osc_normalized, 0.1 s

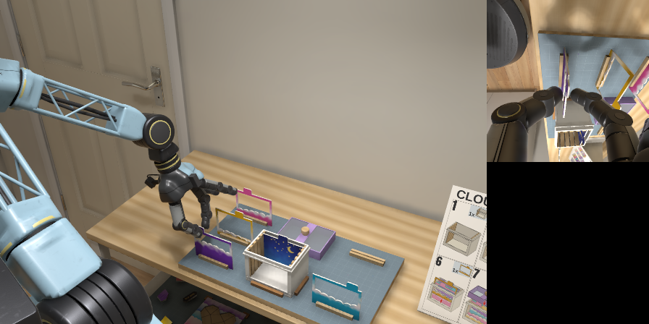R 460 291 929, 20 -27 -94, 94 33 11, 10, tips 0 -19 176, 30 125 157, 0 14 178, -30 125 157. Base. Camera -124 -613 1767, 54 66 -53, 76 -65 -4

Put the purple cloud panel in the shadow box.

[0.000, 0.000, 0.000, 0.000, 0.000, 0.000, 1.00, 0.000, 0.000, 0.000, 0.000, 0.000, 0.000, 0.000, -0.010, 0.000, 0.000, 0.000, 0.000, 0.000, 0.000, 0.000]
